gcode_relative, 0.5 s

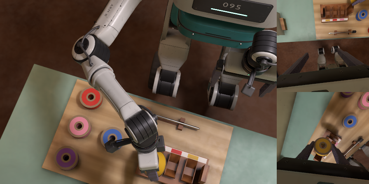R 574 -116 156, 15 17 -97, -93 -30 -19, 75. L 323 72 244, 0 0 -100, 0 -100 0, 128. Camera 745 -121 1272, -32 -7 -95, -23 97 0

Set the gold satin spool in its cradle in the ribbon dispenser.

T1 G91 G1 X-14.1 Y74.8 Z-6.0 A17.5 B8.8 C-7.7 S70.0
